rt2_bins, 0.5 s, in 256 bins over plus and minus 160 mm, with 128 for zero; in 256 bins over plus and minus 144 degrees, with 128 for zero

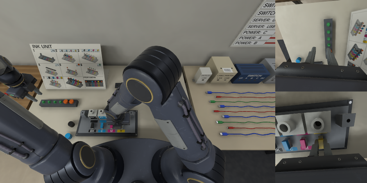R 265 94 845, 0 0 -100, 0 -100 0, 13. L 378 527 974, 0 0 -100, 99 -17 0, 32. Base. Head 0 57. Camera 42 2 1544, 54 0 -84, 0 -100 0

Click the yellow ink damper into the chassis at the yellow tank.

0 128 128 114 128 128 128 255 128 128 128 128 128 128 182 128 128 128 128 128
